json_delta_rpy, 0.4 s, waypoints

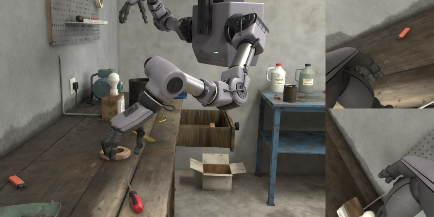R 280 -352 1362, 0 0 -100, 100 0 0, 96, tips 15 -12 123, 26 105 124, 5 106 125, -16 106 122, -40 102 103. L 636 477 1013, -2 -14 -99, -98 18 -1, 52, tips 16 -16 124, 24 -82 126, 5 -84 125, -14 -84 122, -36 -83 109. Base. Camera 950 1358 1327, -42 -88 -21, -90 43 1

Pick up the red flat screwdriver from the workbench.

{"right": {"position": {"x": 0.1, "y": 0.0, "z": -0.1}}, "left": {"position": {"x": -12.0, "y": 26.0, "z": -36.3}, "rotation": {"roll": -4.3, "pitch": -3.1, "yaw": -2.9}, "grip": 0.60, "thumb": {"thumb_x": -0.9, "thumb_y": 5.6, "thumb_z": -0.1}, "index": {"index_x": 0.3, "index_y": -1.4, "index_z": 0.0}, "middle": {"middle_x": 0.0, "middle_y": 1.7, "middle_z": 0.0}, "ring": {"ring_x": -0.1, "ring_y": 1.1, "ring_z": 0.0}, "little": {"little_x": -0.5, "little_y": 0.1, "little_z": -0.1}}, "base": {"forward": 0.0, "left": -0.1, "turn_left": 0.0}}
